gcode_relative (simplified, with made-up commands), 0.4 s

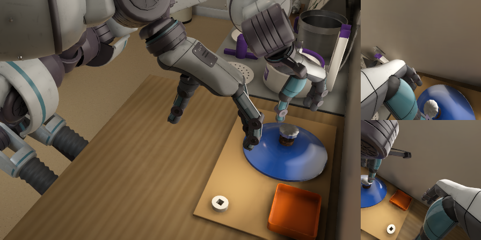R 655 -237 270, 0 0 -100, 100 0 0, 119, tips 21 -14 152, 30 130 154, 6 130 155. L 792 34 149, 0 0 -100, -63 -78 0, 80, tips 21 -8 153, 30 -108 155, 6 -108 154. Base. Camera 786 -699 676, -29 71 -64, 93 38 -1

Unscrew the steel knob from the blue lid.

T2 G91 G1 X0.0 Y0.0 Z0.0 A0.0 B0.0 C0.0 S80.0
M100 (base) 0.7 -0.2 0.0
